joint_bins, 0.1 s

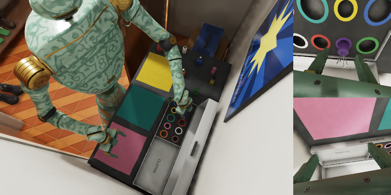R joints -7 21 -13 116 46 -88 24, 379 -218 162, 44 18 -88, -38 92 0, 110. L joints 49 21 -79 55 59 -60 69, 534 196 71, 32 3 -95, -10 100 0, 58. Torso joints 573. Base. Camera 635 -207 1299, -27 24 -93, 75 66 -5

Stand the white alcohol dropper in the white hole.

128 128 128 128 128 128 128 255 129 140 130 148 131 117 136 134 128 128 128 128
